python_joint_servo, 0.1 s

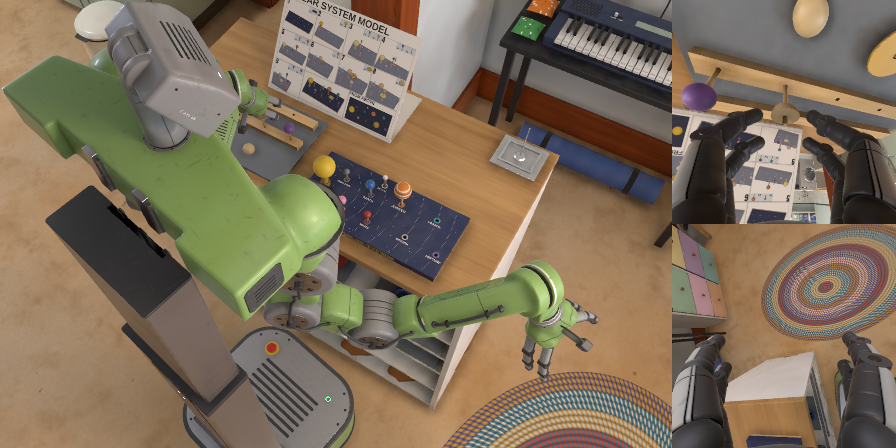R joints 52 -10 54 85 132 132 -94, 379 -574 1076, 26 -33 -91, -96 6 -29, 126, tips 18 -74 147, 18 74 147, -18 74 147, -18 -74 147. L joints 26 -12 20 104 150 98 60, 488 393 945, 47 22 -85, -43 90 0, 47, tips 18 32 147, 18 -31 147, -18 -31 147, -18 31 147. Torso joints 815. Base. Camera -215 -575 2260, 36 37 -85, 67 -74 -3
right.servo_j([0.901, -0.170, 0.942, 1.484, 2.298, 2.301, -1.637])
right.gripper.move(0.126)
right.move_thumb(0.018, -0.074, 0.147)
right.move_index(0.018, 0.074, 0.147)
right.move_middle(-0.018, 0.074, 0.147)
right.move_ring(-0.018, -0.074, 0.147)
left.servo_j([0.451, -0.207, 0.354, 1.822, 2.625, 1.705, 1.048])
left.gripper.move(0.047)
left.move_thumb(0.018, 0.032, 0.147)
left.move_index(0.018, -0.031, 0.147)
left.move_middle(-0.018, -0.031, 0.147)
left.move_ring(-0.018, 0.031, 0.147)
torso.move(0.815)
base.move(0.000, 0.000, 0.000)

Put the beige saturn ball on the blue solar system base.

right.servo_j([0.902, -0.172, 0.943, 1.485, 2.299, 2.301, -1.638])
left.servo_j([0.450, -0.198, 0.341, 1.806, 2.636, 1.676, 1.061])
left.gripper.move(0.046)
left.move_thumb(0.018, 0.031, 0.147)
